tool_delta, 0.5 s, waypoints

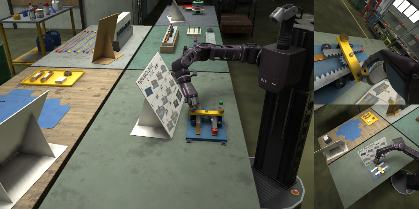R 155 647 1209, 5 100 -7, 38 -9 -92, 21, tips 13 21 104, 20 54 105, 6 55 105, -9 36 47, -18 35 42. Base. Camera 739, -1 46 89, 100 2 0

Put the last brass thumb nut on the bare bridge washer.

R500501503499494565485t503527490i498486495m499487494r500500500l500500500 B500500500
